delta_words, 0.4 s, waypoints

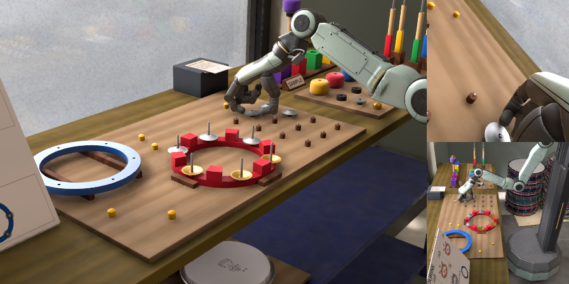R 103 526 1388, 0 100 0, -97 0 22, 21, tips 22 28 128, 23 83 130, 8 53 86, -13 48 77. Camera 1320, 0 40 92, 100 -1 0

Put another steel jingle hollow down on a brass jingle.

R left 2 up 21 near 5 close 16t501504499i501496499m500500494r500501495
